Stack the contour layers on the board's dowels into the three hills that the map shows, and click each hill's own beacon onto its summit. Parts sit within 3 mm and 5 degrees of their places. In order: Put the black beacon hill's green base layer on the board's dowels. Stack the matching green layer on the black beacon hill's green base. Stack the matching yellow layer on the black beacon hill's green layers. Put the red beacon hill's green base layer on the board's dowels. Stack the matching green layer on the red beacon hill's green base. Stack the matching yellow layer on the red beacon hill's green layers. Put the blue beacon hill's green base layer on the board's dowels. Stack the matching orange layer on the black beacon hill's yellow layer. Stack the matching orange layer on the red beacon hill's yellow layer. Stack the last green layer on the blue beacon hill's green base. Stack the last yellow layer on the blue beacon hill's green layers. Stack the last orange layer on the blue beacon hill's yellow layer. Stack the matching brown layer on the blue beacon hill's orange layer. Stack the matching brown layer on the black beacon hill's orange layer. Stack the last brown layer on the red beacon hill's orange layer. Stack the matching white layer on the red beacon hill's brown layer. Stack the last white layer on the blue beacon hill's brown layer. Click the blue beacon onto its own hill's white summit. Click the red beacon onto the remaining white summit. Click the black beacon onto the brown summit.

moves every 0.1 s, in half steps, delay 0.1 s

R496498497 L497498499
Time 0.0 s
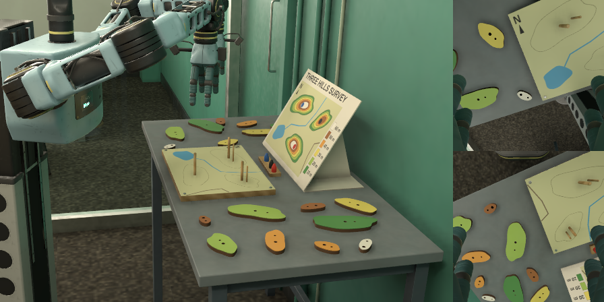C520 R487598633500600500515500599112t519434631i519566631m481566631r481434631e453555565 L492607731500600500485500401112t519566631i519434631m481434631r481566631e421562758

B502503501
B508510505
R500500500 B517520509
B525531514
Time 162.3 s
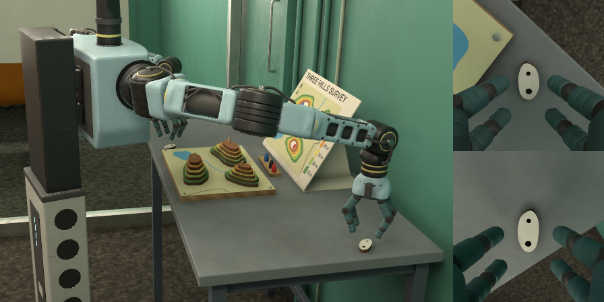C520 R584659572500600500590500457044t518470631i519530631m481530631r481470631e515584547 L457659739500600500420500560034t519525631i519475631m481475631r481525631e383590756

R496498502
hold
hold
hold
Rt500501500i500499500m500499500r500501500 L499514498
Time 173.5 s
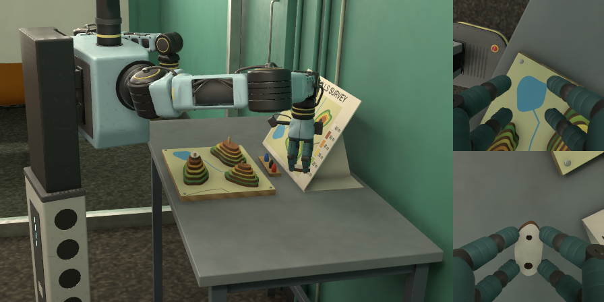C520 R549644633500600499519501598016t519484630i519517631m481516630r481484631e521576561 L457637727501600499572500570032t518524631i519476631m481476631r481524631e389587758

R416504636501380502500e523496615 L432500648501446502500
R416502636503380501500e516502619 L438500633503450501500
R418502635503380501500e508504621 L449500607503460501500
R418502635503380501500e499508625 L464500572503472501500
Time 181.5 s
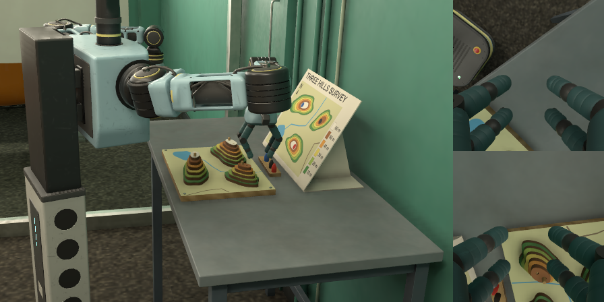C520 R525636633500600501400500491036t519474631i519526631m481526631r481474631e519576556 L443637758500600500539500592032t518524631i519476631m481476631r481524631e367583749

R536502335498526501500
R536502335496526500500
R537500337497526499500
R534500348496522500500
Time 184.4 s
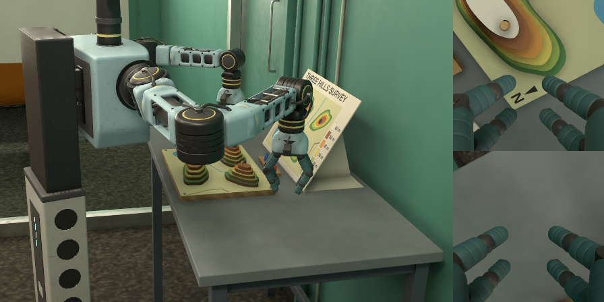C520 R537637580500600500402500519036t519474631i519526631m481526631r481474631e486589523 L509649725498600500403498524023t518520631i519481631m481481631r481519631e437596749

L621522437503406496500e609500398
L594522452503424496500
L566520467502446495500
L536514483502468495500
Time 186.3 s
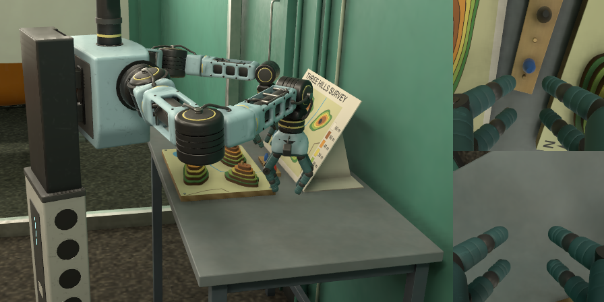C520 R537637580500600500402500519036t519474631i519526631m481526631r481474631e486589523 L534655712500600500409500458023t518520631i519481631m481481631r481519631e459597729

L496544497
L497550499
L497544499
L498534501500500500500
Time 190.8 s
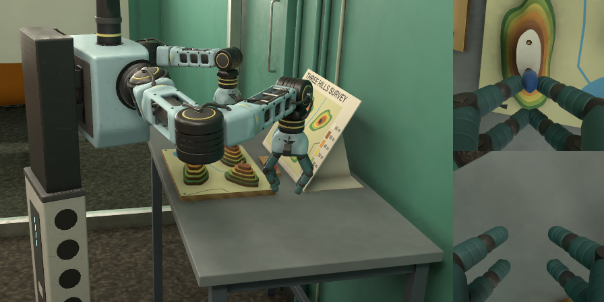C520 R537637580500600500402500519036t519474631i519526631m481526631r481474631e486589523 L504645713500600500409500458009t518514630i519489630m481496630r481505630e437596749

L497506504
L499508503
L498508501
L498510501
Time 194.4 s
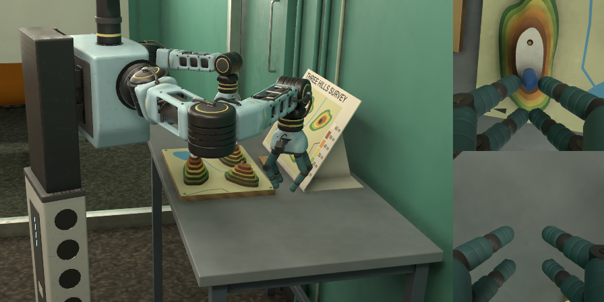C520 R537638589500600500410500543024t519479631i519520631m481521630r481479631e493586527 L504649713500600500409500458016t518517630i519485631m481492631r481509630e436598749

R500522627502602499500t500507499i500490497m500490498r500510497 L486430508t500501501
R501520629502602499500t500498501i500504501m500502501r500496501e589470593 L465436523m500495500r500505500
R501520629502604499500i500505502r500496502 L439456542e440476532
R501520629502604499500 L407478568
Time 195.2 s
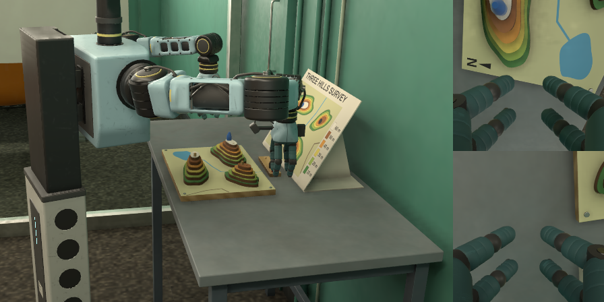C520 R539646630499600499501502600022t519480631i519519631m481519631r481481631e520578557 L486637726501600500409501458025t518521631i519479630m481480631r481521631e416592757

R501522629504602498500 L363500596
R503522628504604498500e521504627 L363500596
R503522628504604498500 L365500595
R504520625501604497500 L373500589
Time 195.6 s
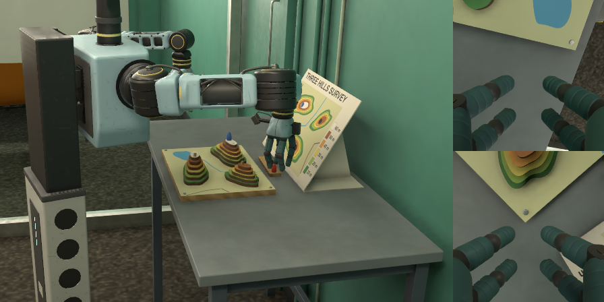C520 R539650651499600499555501583023t519480631i519519631m481519631r481480631e526579577 L465637742501600500409501458025t518521631i519479630m481480631r481521631e389588758

R503520623503600496500 L388498578
R502520610503590496500 L418498555
R503518594504576498500 L448498535
R502514563504554498500 L475500516
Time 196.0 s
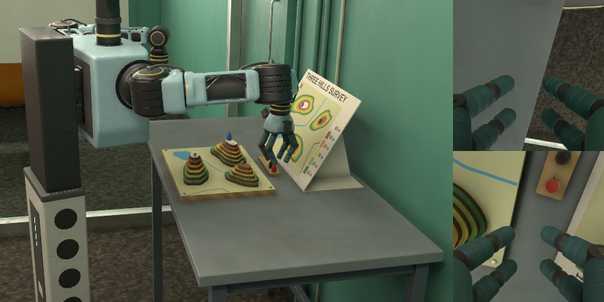C520 R540653671500600499591501541023t519480631i519519631m481519631r481480631e526581598 L446637756501600500409500458025t518521631i519479630m481480631r481521631e369582750

R502508538504532498500
hold
R500500504502506499500 L498498496
hold
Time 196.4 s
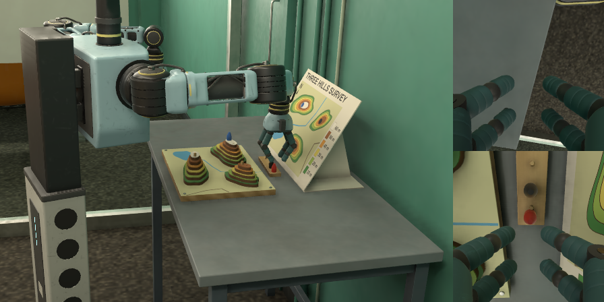C520 R540655680500600500598500518023t519480631i519519631m481519631r481480631e524584606 L443637758500600500409500458025t518521631i519479630m481480631r481521631e367581749

hold
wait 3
L500498496
L501498493
hold
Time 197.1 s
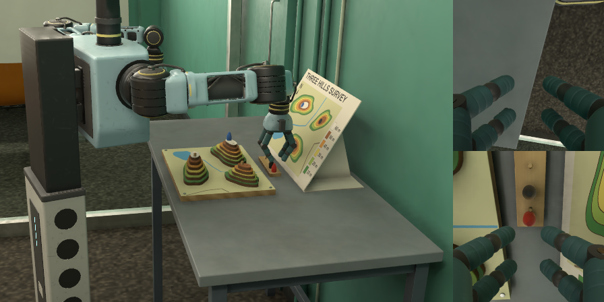C520 R540655680500600500599500517023t519480631i519519631m481519631r481480631e524584607 L443637758500600500409500458025t518521631i519479630m481480631r481521631e367581749

L502498495
hold
hold
hold
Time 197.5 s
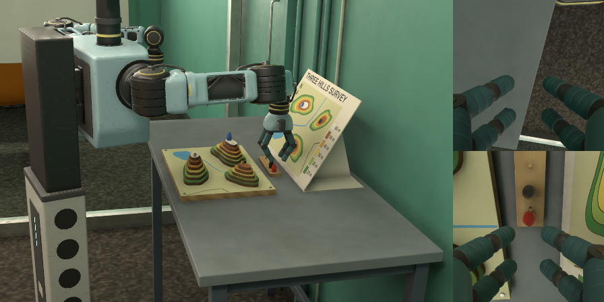C520 R540655680500600500599500517023t519480631i519519631m481519631r481480631e524584607 L443637758500600500409500458025t518521631i519479630m481480631r481521631e367581749

R500514496
R500528496e500510504
R500544496e497514506
R501550497
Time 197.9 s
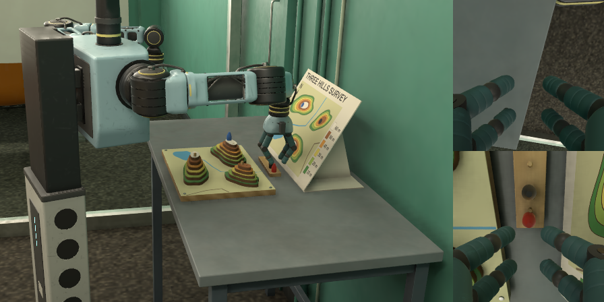C520 R541658680500600500599500517023t519480631i519519631m481519631r481480631e524585607 L443637758500600500409500458025t518521631i519479630m481480631r481521631e367581749

R499544498
R499534498
R498520496
hold
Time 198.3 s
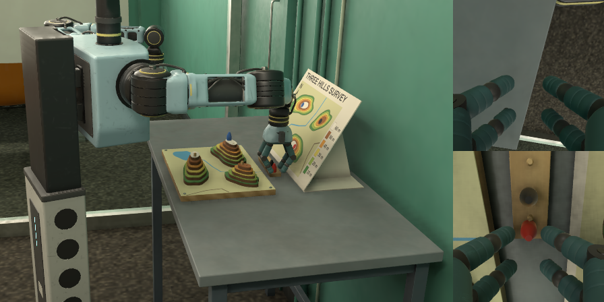C520 R540665680500600500599500517023t519480631i519519631m481519631r481480631e523587608 L443637758500600500409500458025t518521631i519479630m481480631r481521631e367581749

hold
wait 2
Rt500504501i500494500m500496501r500505500
hold
Rt500505500i500494500m500496500r500505500
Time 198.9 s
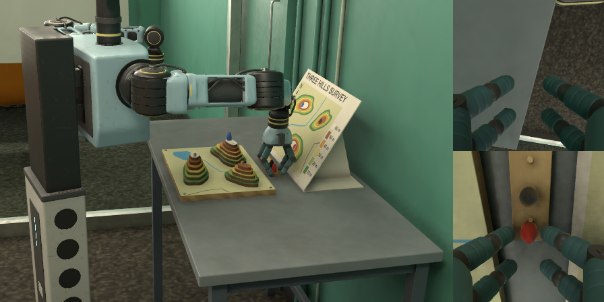C520 R541666680500600500599500517021t519481631i519518631m481519631r481481631e523588608 L443637758500600500409500458025t518521631i519479630m481480631r481521631e367581749

Rt500506500i500494500m500494500r500505500
Rt500501500i500499500m500494500r500505500
Rm500495500r500505500
Rm500494500r500505500
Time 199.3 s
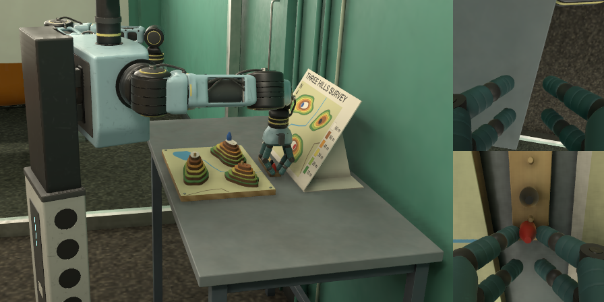C520 R541666680500600500599500517013t519485632i519514632m481513631r481487631e523588608 L443637758500600500409500458025t518521631i519479630m481480631r481521631e367581749

Rm500494500r500505500
Rm500495500r500505500
Rt500507498i500491497m500493497r500507497
Rt500517492i500475487m500479487r500521487
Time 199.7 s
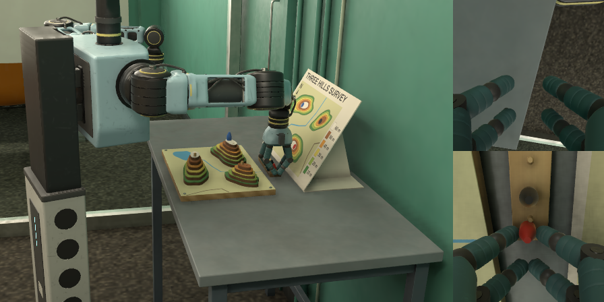C520 R541666680500600500599500517014t519484632i519514632m481507632r481492631e523588608 L443637758500600500409500458025t518521631i519479630m481480631r481521631e367581749

Rt500526486i500463476m500467475r500532476
Rt500527484i500460471m500465471r500535472
hold
R499492498m500466472
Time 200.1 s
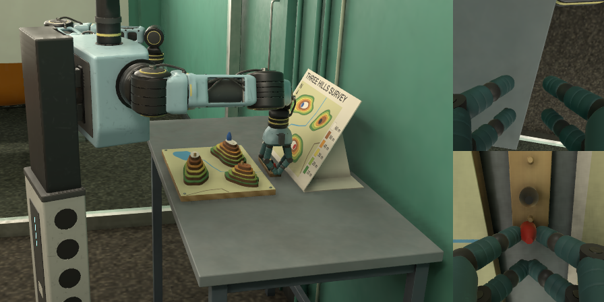C520 R541666680500600500599500517009t519488630i519513631m481505630r481495630e523588608 L443637758500600500409500458025t518521631i519479630m481480631r481521631e367581749

R499482498t499525486
R498458496
R493426495
R475404491
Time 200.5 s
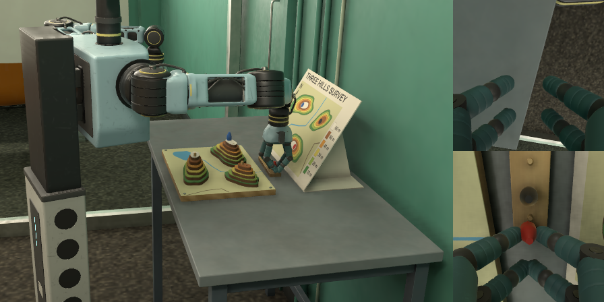C520 R541663680500600500599500517009t518488630i519513631m481504630r481495630e523587608 L443637758500600500409500458025t518521631i519479630m481480631r481521631e367581749

R447392485e505440472
R411406478e504442466
R377434469e503450467
R355464462e502464470
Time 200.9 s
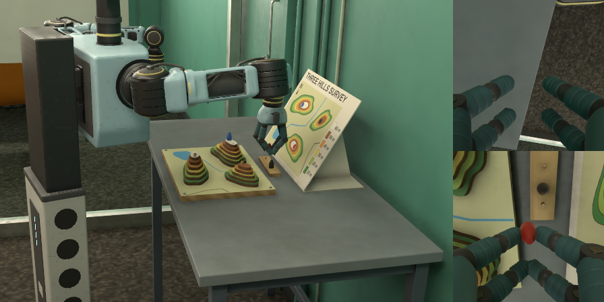C520 R534648678500600501599499517009t518488630i519513631m481504630r481495630e525578603 L443637758500600500409500458025t518521631i519479630m481480631r481521631e367581749

R342486460e499474482
R337498458
R337506458
R344508459
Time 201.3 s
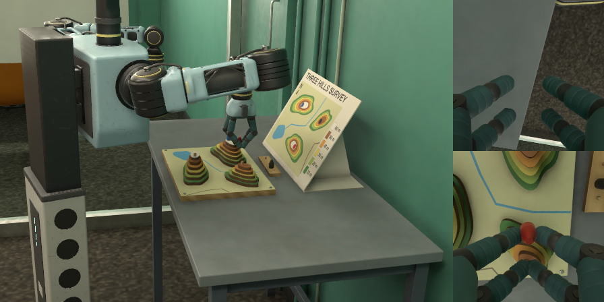C520 R510643673501600501599499517009t518488630i519513631m481504630r481495630e525573599 L443637758500600500409500458025t518521631i519479630m481480631r481521631e367581749

R357510461
R383508468e490492532
R420506477
R454504486
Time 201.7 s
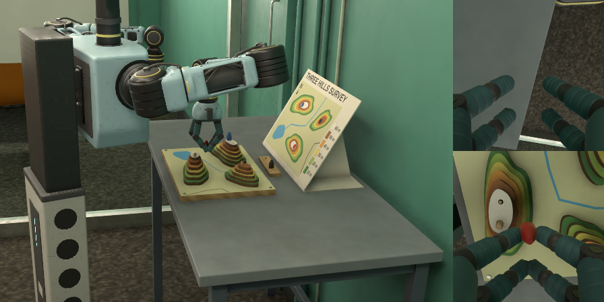C520 R487645667501600500599499517009t518488630i519513631m481504630r481495630e524572603 L443637758500600500409500458025t518521631i519479630m481480631r481521631e367581749

R477502492t501525486i499460470
hold
hold
hold
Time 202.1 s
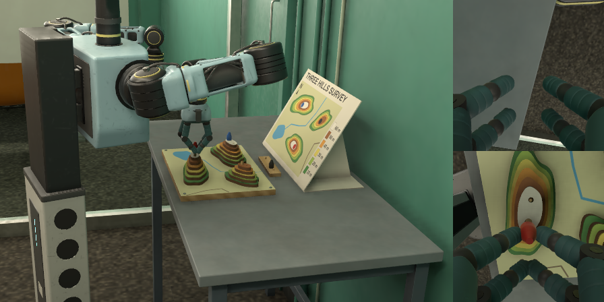C520 R481645666500600500599500517009t519488630i519513631m481504630r481495630e523571605 L443637758500600500409500458025t518521631i519479630m481480631r481521631e367581749

hold
R502502499
hold
R504506498
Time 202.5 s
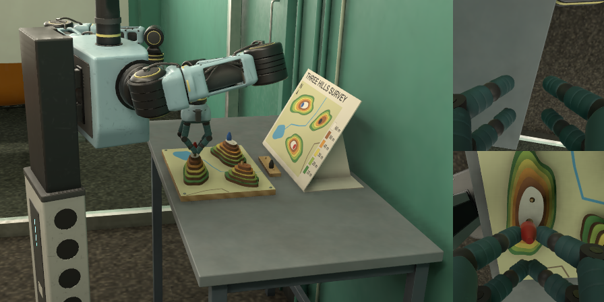C520 R481645666500600500599500517009t519488630i519513631m481504630r481495630e523571605 L443637758500600500409500458025t518521631i519479630m481480631r481521631e367581749

R501508497
R501510497
R499510498
R499510498
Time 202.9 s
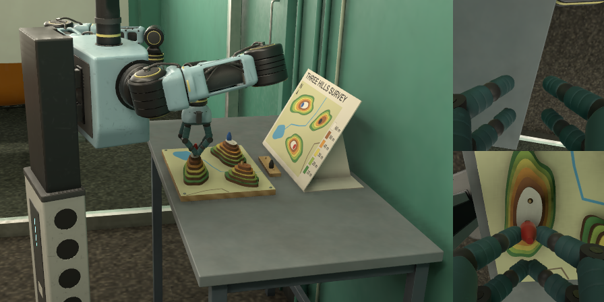C520 R481647666500600500599500517009t519488630i519513631m481504630r481495630e523572605 L443637758500600500409500458025t518521631i519479630m481480631r481521631e367581749

R498510496
hold
hold
hold
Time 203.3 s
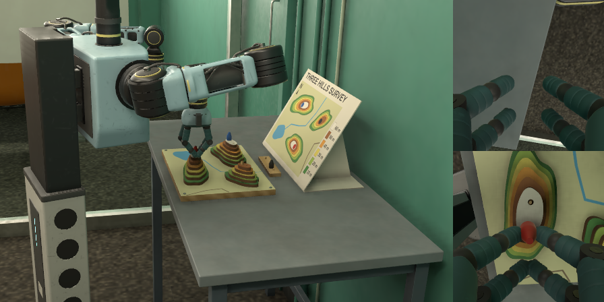C520 R481648666500600500599500517009t519488630i519513631m481504630r481495630e523573605 L443637758500600500409500458025t518521631i519479630m481480631r481521631e367581749

hold
R499506498
R499510498
R499514498
R499516498t500524487i499460470
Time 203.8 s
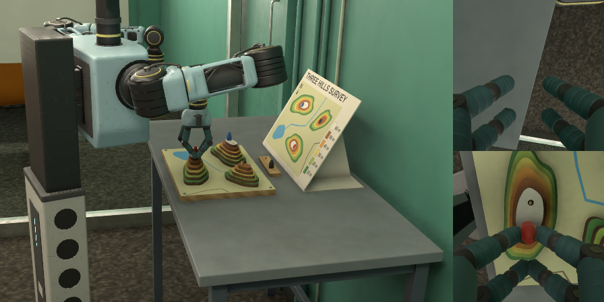C520 R481649666500600500599500517009t519488630i519513631m481504630r481495630e523573605 L443637758500600500409500458025t518521631i519479630m481480631r481521631e367581749

R501520497
R501522497
Rt499526485i500461472
R498522496
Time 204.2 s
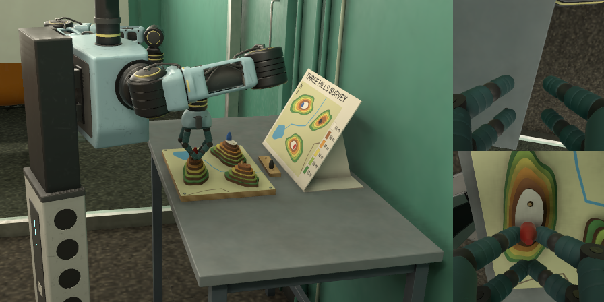C520 R481650666500600501599500517008t519487630i519512631m481504630r481495630e523574605 L443637757500600500409500458025t518521631i519479630m481480631r481521631e367581749

hold
hold
hold
R501512497
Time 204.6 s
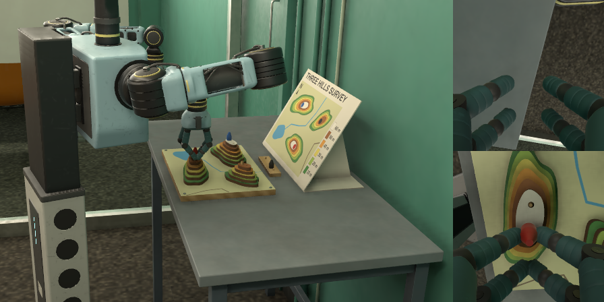C520 R481650666500600502599500517008t518488629i519513630m481504630r481495630e523574605 L443637757500600500409500458025t518521631i519479630m481480631r481521631e368581749

R501506497
R501502497
R500498496
R500494496
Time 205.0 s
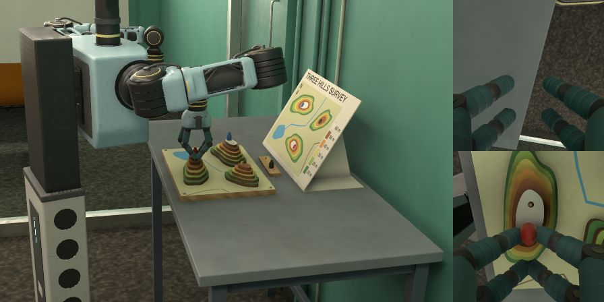C520 R481650666500600501599500517008t518488629i519513630m481504630r481495630e523574605 L443637758500600500409500458025t518521631i519479630m481480631r481521631e368582749

R500492496
hold
hold
hold
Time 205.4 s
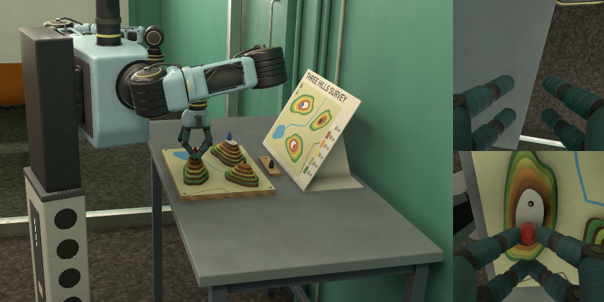C520 R481649666500600500599500517009t518488630i519513630m481504630r481495630e523574605 L443637758500600500409500458025t518521631i519479630m481480631r481521631e367582749

R500496496t500514494i500478489m500481488r500519489 L504498491t500498500i500502500m500503500r500498500
Rt499500500i500500499m500499500r500499500 L515498485500498500500t500493498i500510497m500511497r500489497
Rt500498500i500502500m500502500r500498500 L542498468500494500500t500498499i500504499m500504499r500496499
R501496497t500496500i500504500m500504500r500496500 L572500448500488500500t500501501i500499501m500498501r500501501
R501486497t500492500i500507500m500513500r500488500 L601500430500484500500
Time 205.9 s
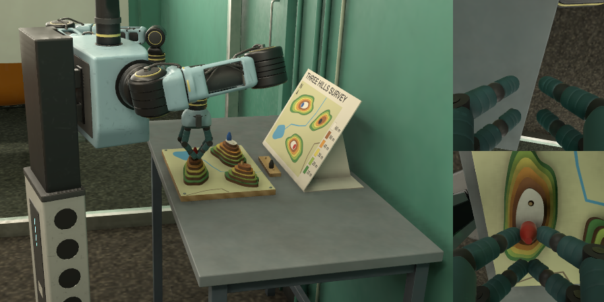C520 R481649666500600500599500517013t518486630i519515631m481506631r481493630e523573605 L446637756500600500410500457015t518516630i519485629m481486629r481515629e370582750

R501474497t501491500i500507500m500513500 L620500415500480500500e632538547
R502448495t501496500i500504500r500490500 L630498408500478500500e654534538
R505430488t500500501i500501500r500495500 L635498405501478497500
R520436465m500503500 L636498402501478497500
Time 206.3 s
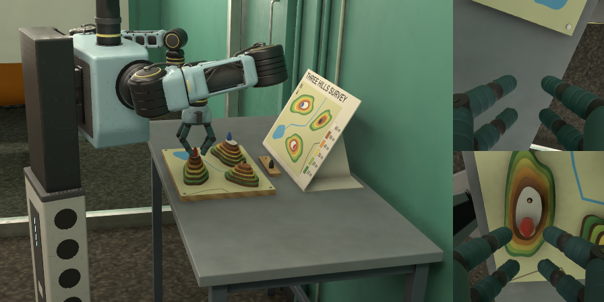C520 R481645666500600500599500517028t519477630i519522631m481518631r481482630e523572604 L464637744499600499415499448022t518519631i519481631m481481631r481519631e389588758

R538456439 L636498402501478497500
R562478408e512490382 L638498401501478497500
R581490384 L638498401501478497500
R592498371 L636502402501478497500
